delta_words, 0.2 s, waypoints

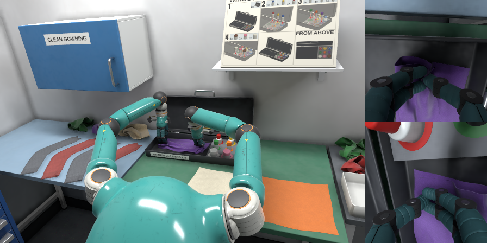R 41 676 1200, 15 88 44, -30 47 -83, 0, tips 0 -4 144, 12 3 146, -12 2 146. L -150 665 1229, -1 100 -3, 33 3 94, 0, tips 0 5 142, 12 -7 144, -12 -6 145. Base. Camera 698, -3 42 91, 100 8 0

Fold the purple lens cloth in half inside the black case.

R right 0t500507497i500495498m500494497 L up 7 near 1 tipaway 2 tipright 1t500487493i500511495m500512495 B500500500
